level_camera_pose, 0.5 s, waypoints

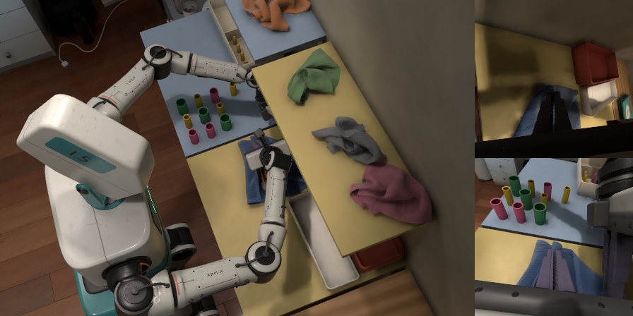R -63 1461 819, -27 72 64, 92 0 38, 4. L 61 1467 818, 45 70 -55, 26 -69 -67, 4. Base. Camera 1515, -8 88 47, 100 9 0
R484865455473572564592500538004 L515867455545570445526431433004 B500500500

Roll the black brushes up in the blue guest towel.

R484865455473572564592500538000 L515867455545570445526431433000
